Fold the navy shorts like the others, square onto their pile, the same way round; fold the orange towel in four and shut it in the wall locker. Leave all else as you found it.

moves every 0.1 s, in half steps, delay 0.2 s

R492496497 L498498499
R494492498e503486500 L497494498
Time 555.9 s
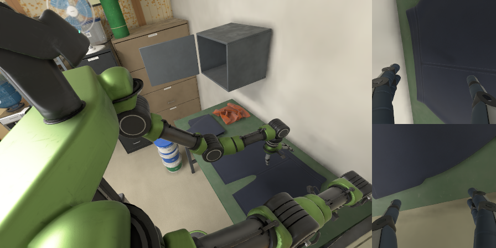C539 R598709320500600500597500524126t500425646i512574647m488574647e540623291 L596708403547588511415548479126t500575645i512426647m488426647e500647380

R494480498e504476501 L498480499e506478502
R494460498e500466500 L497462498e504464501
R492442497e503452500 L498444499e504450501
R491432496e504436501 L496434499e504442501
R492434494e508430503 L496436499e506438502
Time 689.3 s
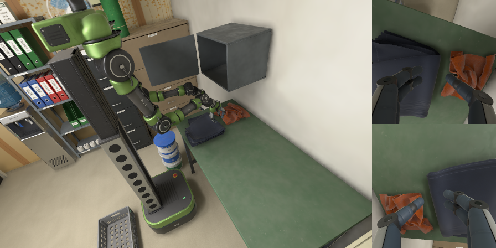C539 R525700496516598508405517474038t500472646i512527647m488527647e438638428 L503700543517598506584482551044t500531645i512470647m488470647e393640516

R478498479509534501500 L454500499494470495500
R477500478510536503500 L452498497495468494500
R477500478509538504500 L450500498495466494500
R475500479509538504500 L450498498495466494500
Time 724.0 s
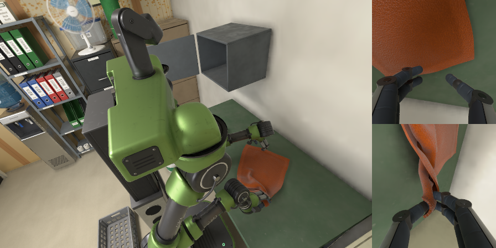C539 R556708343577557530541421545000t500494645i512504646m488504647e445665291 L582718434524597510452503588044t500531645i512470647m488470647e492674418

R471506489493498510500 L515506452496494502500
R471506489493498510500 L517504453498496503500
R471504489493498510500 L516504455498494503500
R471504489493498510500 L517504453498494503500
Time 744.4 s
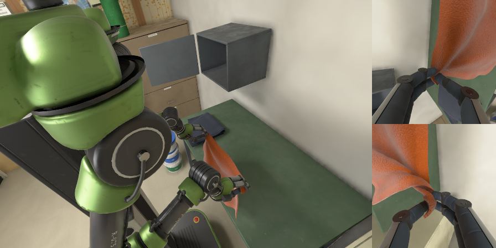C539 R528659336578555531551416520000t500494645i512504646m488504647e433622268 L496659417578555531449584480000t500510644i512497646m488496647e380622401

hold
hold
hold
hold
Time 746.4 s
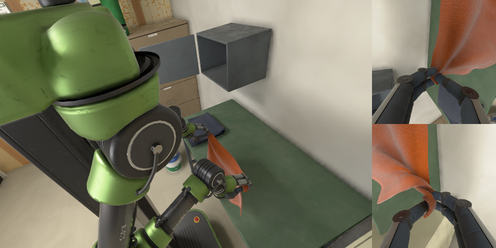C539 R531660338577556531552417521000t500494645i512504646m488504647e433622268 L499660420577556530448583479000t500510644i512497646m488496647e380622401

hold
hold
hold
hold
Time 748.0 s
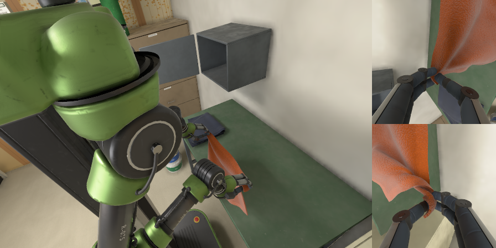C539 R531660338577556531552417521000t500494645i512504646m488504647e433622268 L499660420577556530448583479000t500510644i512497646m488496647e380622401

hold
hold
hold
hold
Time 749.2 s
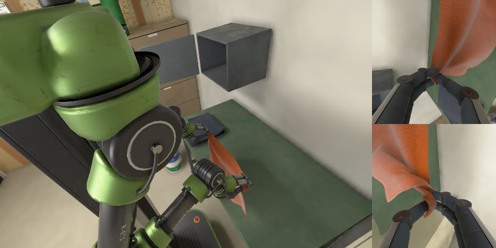C539 R531660338577556531552417521000t500494645i512504646m488504647e433622268 L499660420577556530448583479000t500510644i512497646m488496647e380622401

hold
hold
hold
hold
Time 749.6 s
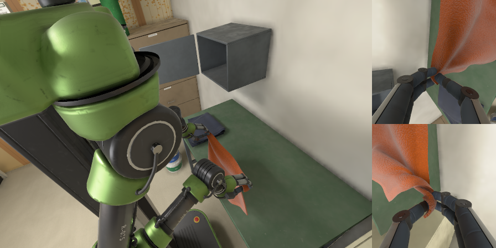C539 R531660338577556531552417521000t500494645i512504646m488504647e433622268 L499660420577556530448583479000t500510644i512497646m488496647e380622401

hold
hold
hold
hold
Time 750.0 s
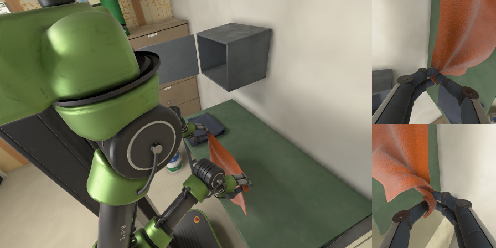C539 R531660338577556531552417521000t500494645i512504646m488504647e433622268 L499660420577556530448583479000t500510644i512497646m488496647e380622401

hold
R498500499 L498500499
R496500499497500500500 L496500499
R492500497496498499500 L492500497
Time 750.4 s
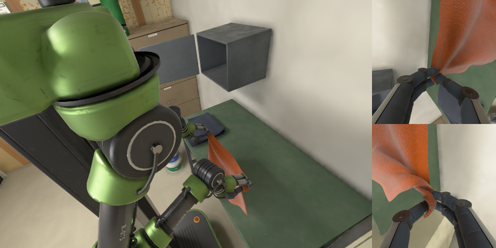C539 R531660338577556531552417521000t500494645i512504646m488504647e433622268 L499660420577556530448583479000t500510644i512497646m488496647e380622401

R488500496493496500500 L486500495
R483500493490492497500 L481500491
R477500491487490498500 L477500491
R471500489482488497500 L471500489
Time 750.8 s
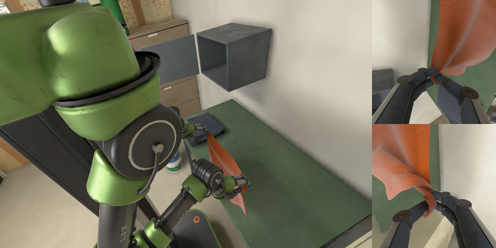C539 R529660337577556530551418525000t500494645i512504646m488504647e433621266 L497660419577556530448583479000t500510644i512497646m488496647e378620402

R468502486480486497500 L468502489
R465504487477484498500 L463504486
R462506484474482498500 L462504484
R462506484471480499500 L462506484
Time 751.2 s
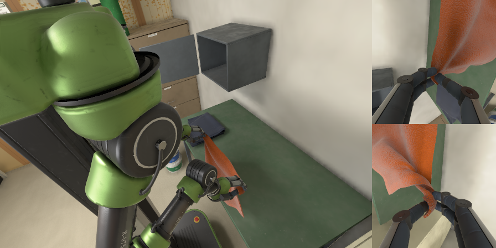C539 R525660336576558530548420536000t500494645i512504646m488504647e435619261 L493660417577556530448583479000t500510644i512497646m488496647e374618405

R463508486468478499500 L461508486
R467510488468476499500 L465510487499500502500
R471512489467476501500 L469510488
R475512489467474501500 L475510489
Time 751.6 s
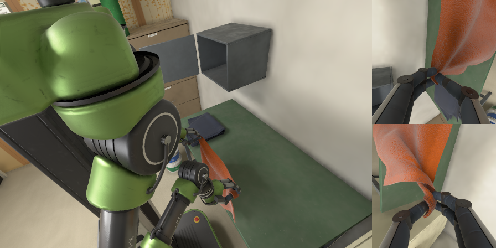C539 R518661333573562529542427554000t500494645i512504646m488504647e442617253 L486661414577556530448583479000t500510644i512497646m488496647e368612412

R481512491467474501500 L480510493499500502500
R488514496469474502500 L486512495
R494516498468472504500 L492514497500500503500
R498518499468472504500 L497516498499500504500
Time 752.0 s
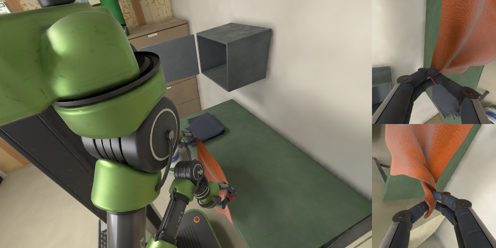C539 R514664331568568527532439573000t500494645i512504646m488503647e450618249 L482663413577557530447582479000t500510644i512497646m488496647e366609420

R500522500466470505500 L500520500498500506500
R502528501466470505500 L502524501496500509500
R503532500467468508500 L502528501495500511500
R503536500469468509500 L502530501496500512500
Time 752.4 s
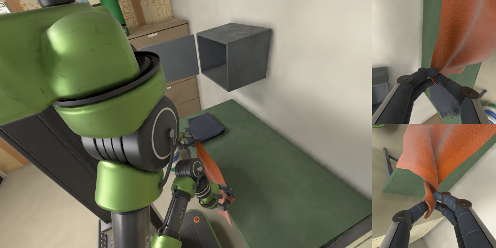C539 R513667331562574525519455587000t500494645i512504646m488503647e453620251 L481666413575559530445581479000t500510644i512497646m488496647e366609421

R503538500469466509500 L501532498495500514500
R502540501470466510500 L501534498495500514500
R503538500470464510500 L502534501493500512500
R503536500471464509500 L502534501493500512500
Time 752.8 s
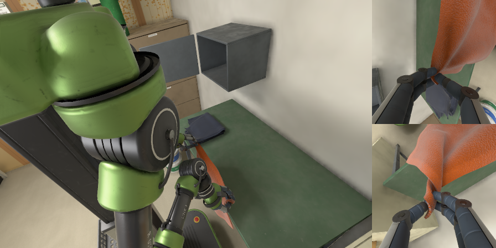C539 R513673331554582521503473596000t500494645i512504646m488503647e453623255 L481671412571565528440576477000t500510644i512497646m488496647e368612414

R503534500474464508500 L502532501495500511500
R504532501475464507500 L504530501496500512500
R510530503476464505500 L509528504497500510500
R516528505478464506500 L515528506497500510500
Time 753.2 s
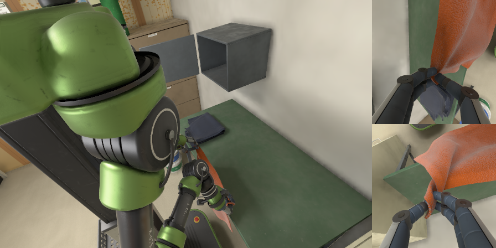C539 R514680331544588518481490598000t500494645i512504646m488503647e454625259 L482678413566571525434570474000t500510645i512497646m488497647e371616407

R520528507478462506500 L523528509496500509500
R526528509479462505500 L527528510496500509500
R530528510479462505500 L532528514496500509500
R536528512481462506500 L535528513497500508500
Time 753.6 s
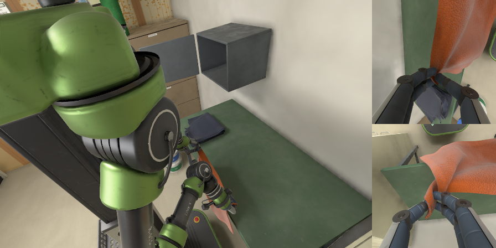C539 R517685332537592515460501592000t500494645i512504646m488503647e453626262 L485683414562575524430566473000t500510645i512497646m488497647e377620403

R538526513482462507500 L538528516497500508500
R539526514484462505500 L540526517497500508500
R539524514484462505500 L543526519497498508500
R542526514485464504500 L544526517497500510500
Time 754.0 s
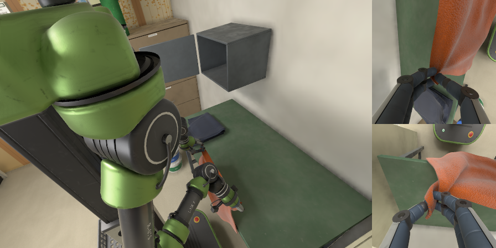C539 R523690334531594512441509580000t500494645i512504646m488503647e451628268 L491688416558578522427562471000t500510645i512497646m488497647e386625399

R542526514485464504500 L544528517499500509500
R542526514486464505500 L544528517497500508500
R539524514486464505500 L543528516497500508500
R538526513488464506500 L540526517496498509500
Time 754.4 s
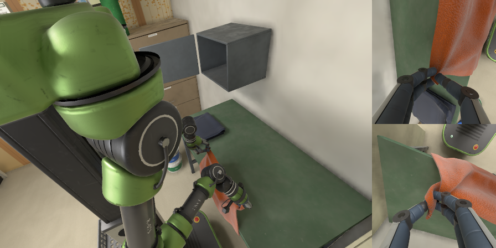C539 R529694336526596510427513567000t500494645i512504646m488503647e450630273 L498692419554581521424558471000t500510645i512497646m488497647e394629399

R536524512488464506500 L538526516496500509500
R533526509488464506500 L534528515496500509500
R532524511489466505500 L532528514499500509500
R530526510491466506500 L531528512499500509500
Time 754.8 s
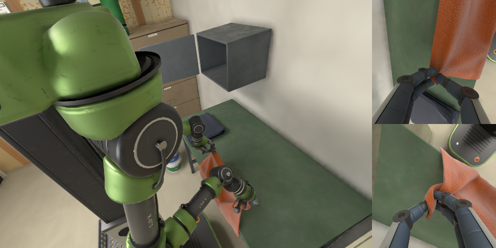C539 R536699339519598508412514546000t500494645i512504646m488503647e451632281 L505698422550585519421553469000t500510645i512497646m488497647e407634400

R529526508491468506500 L531528512499500509500
R529526508492468507500 L531530512496500509500
R529524508492468507500 L531530512496500509500
R529524508494468505500 L531530512496500509500
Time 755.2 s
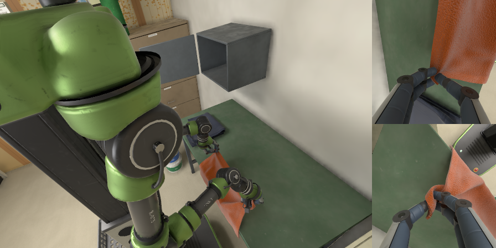C539 R541704340514599505405512528000t500494645i512504646m488503647e453634286 L511703424545587518418548468000t500510645i512497646m488497647e416635401

R529524508494468505500 L531528512496500509500
R527524507494468505500 L531528512497498508500
R527526507494468505500 L528528513497498508500
R527526507495468506500 L528530513499500509500
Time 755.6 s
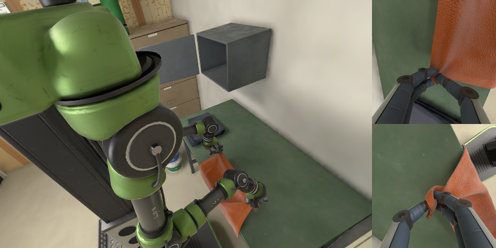C539 R546708342510599504401510512000t500494645i512504646m488503647e456635289 L515707426541590516416544467000t500510645i512497646m488497647e423636403

R527524507495470506500 L528530513497500510500
R524524508495472506500 L528530513497500510500
R522522507495472506500 L526528512496500509500
R521520505496474505500 L523524509497500508500
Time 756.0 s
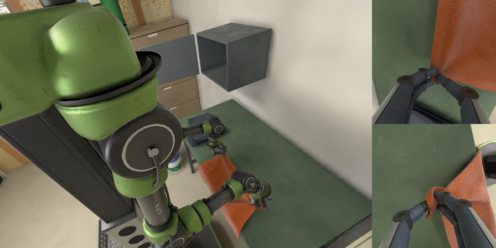C539 R551712343506600503400506493000t500494645i512504646m488503647e460636294 L520713428536592514414539466000t500510645i512497646m488497647e432637405

R519518504496478505500 L521522508498500506500
R516516505498482503500 L519518509498500506500
R512514504498484503500 L514518508
R510510503498486503500 L512514507499500504500
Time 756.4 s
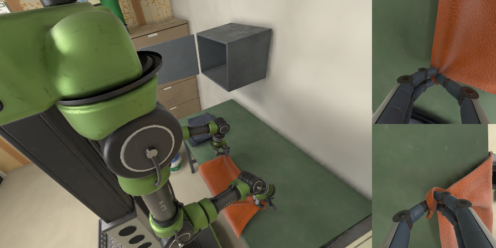C539 R554716345502600501402502479000t500494645i512504647m488503647e464636297 L525717429532594512412534466000t500510645i512497646m488497647e441636407

R506508502498490503500 L509510504
R504506501499492502500 L505506504
L502504501499500502500
hold
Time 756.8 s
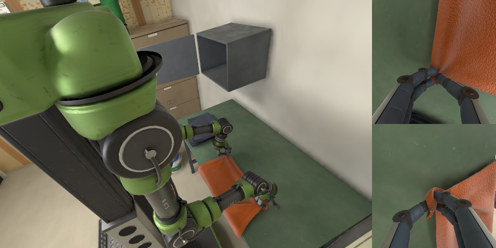C539 R557718346501600500404500471000t500494645i512504647m488503647e468637300 L527720430529595511411531466000t500510645i512497646m488497647e447635409

L499500502
hold
hold
hold
hold
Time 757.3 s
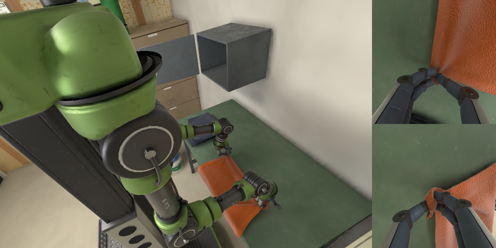C539 R557718346501600500405501470000t500494645i512504647m488503647e468637300 L527720430529595511411531466000t500510645i512497646m488497647e448635409

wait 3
Rt500518489i500487492m500485491
Rt500497497i500506498m500506498
Rt500479500i500521500m500523500
Rt500472502i500528501m500529501
Rt500472502i500525501m500530501
Rt500487501i500513500m500515500
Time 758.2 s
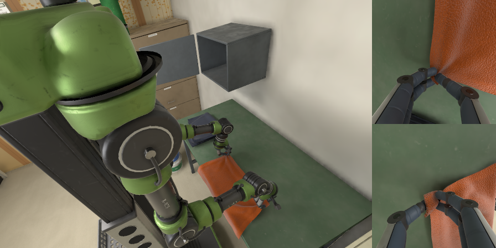C539 R557718345501600500405500470025t500478645i512521646m488519647e468637300 L527720431529595511411531465000t500510645i512497646m488497647e448635409

Rt500496500i500504500m500505500
hold
Rt500501500m500499500
hold
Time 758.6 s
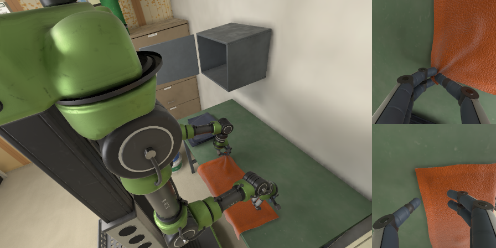C539 R557718345501600500405500470052t500465645i512533647m488534647e468637300 L527720431529595511411531466000t500510645i512497646m488497647e447635409

hold
hold
R500494500
R501488498
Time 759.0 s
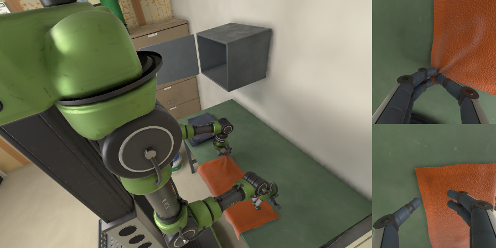C539 R557718345500600500405500470051t500466645i512533647m488533647e468637300 L527720431529595511411531466000t500510645i512497646m488497647e447635409

R501480498
R502472497
R504466495
R505462496
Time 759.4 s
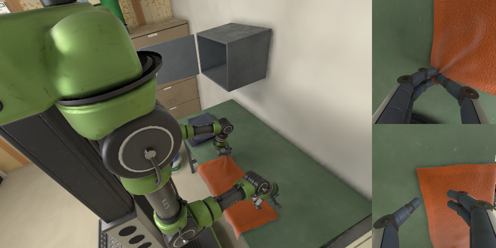C539 R557716345500600500405500470051t500466645i512533647m488533647e468637300 L527720431529595511411531466000t500510645i512497646m488497647e447635409

R505462496
R504462498
R504462498
R505462496
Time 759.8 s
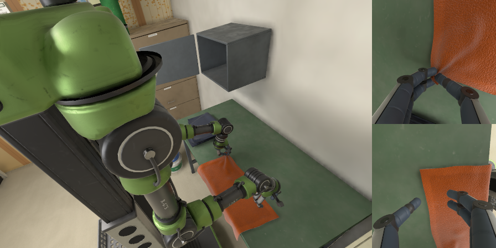C539 R558709345501600500405500470051t500466645i512533647m488533647e467637299 L527720431529595511411531466000t500510645i512497646m488497647e447635409

R504462495
R505462496
R502466497
R502472497
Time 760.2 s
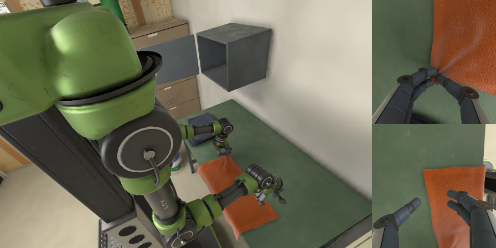C539 R559704344501600500405500470051t500466645i512533647m488533647e466636299 L527720431529595511411531466000t500510645i512497646m488497647e447635409

R501482498
hold
hold
hold
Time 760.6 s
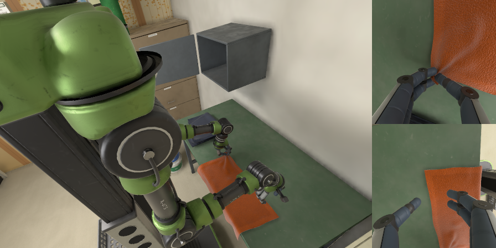C539 R560700344500600500405500470051t500466645i512533647m488533647e466636299 L527720431529595511411531466000t500510645i512497646m488497647e447635409

hold
hold
R497498498
hold
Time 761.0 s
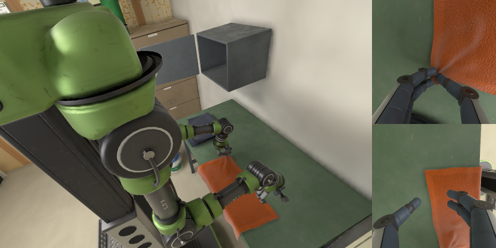C539 R560700344500600500405500470051t500466645i512533647m488533647e466636299 L527720431529595511411531466000t500510645i512497646m488497647e447635409

hold
hold
R498502499501506498500t500502500i500498500m500498500
R498504499502512497500t500503500
R498508499502522497500t500509498i500493499m500493499
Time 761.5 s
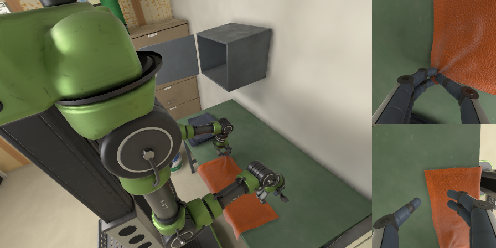C539 R560699344500600500405500470051t500466645i512533647m488533647e466636299 L527720431529595511411531466000t500510645i512497646m488497647e447635409

R498508499502530497500t500503499i500497499m500497499
R498508499504538495500t500508499i500493499m500493499
R498508499504544495500t500497501i500501500m500501500
R500508497504546495500i500502501m500502501
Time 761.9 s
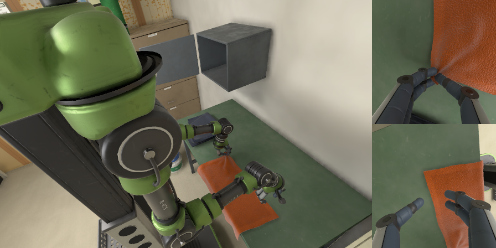C539 R560701344502600501401502483040t500472644i512528646m488529646e466636299 L527720431529595511411531466000t500510645i512497646m488497647e447635409

R500508497504546495500
R501508496504546495500
R501508496505546496500
R501506496505546496500
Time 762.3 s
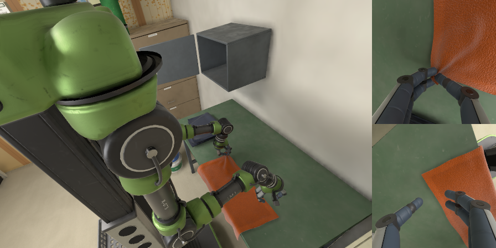C539 R560703343506600502401505513043t500469645i512529647m488530647e467636299 L527720431529595511411531466000t500510645i512497646m488497647e447635409

R501506496505546496500
R501508496505548496500
R501508496505546496500
R501508496507546498500
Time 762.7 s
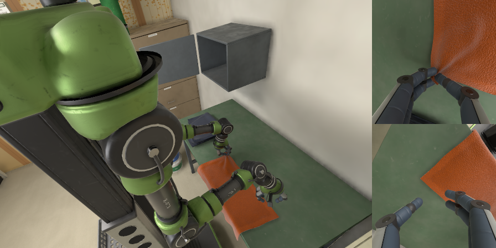C539 R561704343508600504407506536044t500469645i512529647m488530647e468637300 L527720431529595511411531466000t500510645i512497646m488497647e447635409

R499508494507546498500
R502508494507546498500
R502508494507546498500
R502508494507546498500
